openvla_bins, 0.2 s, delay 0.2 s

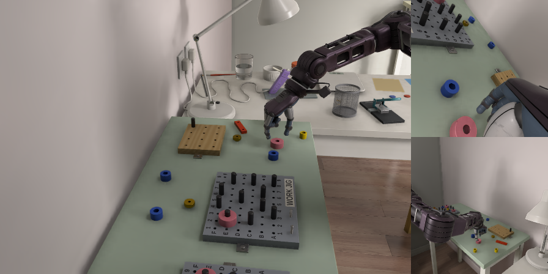R 195 -9 1075, 3 89 46, -95 17 -27, 26, tips 12 12 105, 13 66 105, 5 37 62, -8 34 55, -18 33 50. Base. Camera 538, -3 -88 -47

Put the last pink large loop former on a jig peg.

128 131 130 128 128 128 56 128 133 128 128 122 128 128 128 128 128 128 128 128 128 128 128 128 128
